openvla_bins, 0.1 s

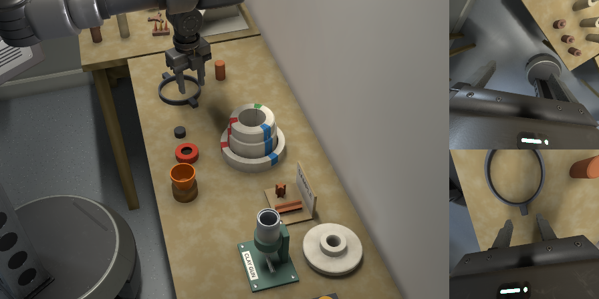R -89 -174 1456, 4 70 71, 84 -41 36, 49. L -627 -641 1659, 4 70 71, 75 45 -49, 110. Base. Camera 1745, -4 -70 -71

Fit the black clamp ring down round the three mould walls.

128 130 130 128 128 128 114 128 128 128 128 128 128 255 128 128 128
